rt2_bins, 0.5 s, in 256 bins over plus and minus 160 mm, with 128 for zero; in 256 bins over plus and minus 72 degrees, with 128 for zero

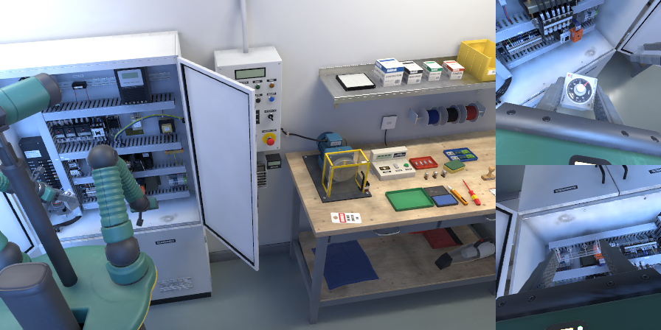R 520 -169 1020, 66 9 -74, -14 99 -1, 74. L 488 142 1142, 50 -45 -74, -67 -75 0, 48. Base. Camera -832 -588 2259, 80 -3 -60, -6 -100 -3

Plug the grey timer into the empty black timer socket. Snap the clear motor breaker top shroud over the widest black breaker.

0 128 128 128 128 128 128 94 128 128 128 128 128 128 156 166 183 127
